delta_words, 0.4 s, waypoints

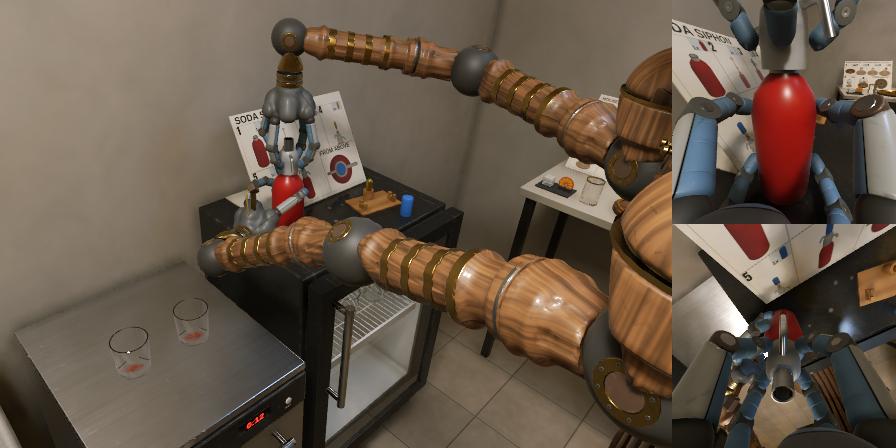R -87 503 1137, 0 100 0, 87 0 -49, 53, tips 0 -36 179, 35 0 179, 0 37 179, -36 0 179. L -90 632 1129, 46 0 89, 63 -71 -33, 111, tips 0 66 178, 66 -1 179, 2 -64 178, -64 2 178. Base. Camera 724, 3 52 86, 100 -6 0

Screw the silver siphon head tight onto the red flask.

R down 4 near 1 tipaway 0 close 21t500505500i490500498m500490499r506500498 L down 1 tipaway 0 close 15t501472493i459508488m491538488r537490489 B500500500
